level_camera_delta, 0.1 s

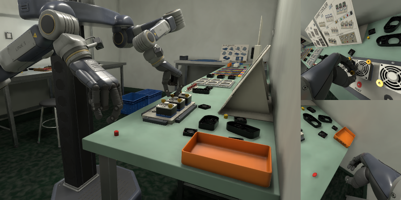R -109 168 483, -1 100 0, 88 1 -47, 24, tips 15 28 125, 24 66 126, 7 66 126, -10 40 66, -21 39 59. L 91 197 839, 1 100 -1, -96 1 -27, 17, tips 15 -31 124, 24 -63 125, 7 -63 125, -10 -40 66, -21 -39 59. Base. Camera 267, 0 26 97, 100 0 0

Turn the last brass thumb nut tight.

R500500500500500500501t500500500i500500500m500500500r500500500l500500500 L499501501501492501501t500499500i500501500m500500500l500500500 B500500500
